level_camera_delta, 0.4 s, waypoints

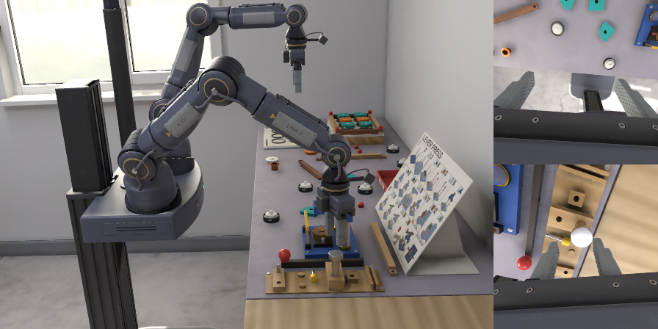R 189 629 1177, 0 100 0, 32 0 -95, 46. L 149 361 1736, 0 100 0, -4 0 -100, 110. Base. Camera 772, -2 34 94, 100 5 0

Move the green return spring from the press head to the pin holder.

R498420565500488500500 L500500500500500500500 B500500500
